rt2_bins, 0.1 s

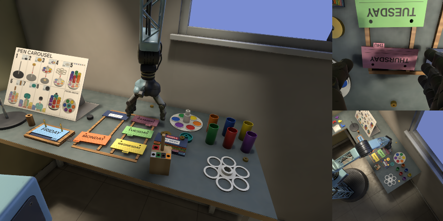R 765 -177 857, 1 0 -100, 24 97 0, 137, tips 0 -81 176, 30 79 178, 0 79 178, -30 79 178. Camera 55 -239 1268, 88 -4 -48, 1 -100 9

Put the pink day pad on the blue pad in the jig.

0 128 129 125 128 128 128 27 128 128 128 128 128 128 128 128 128 128 128 128
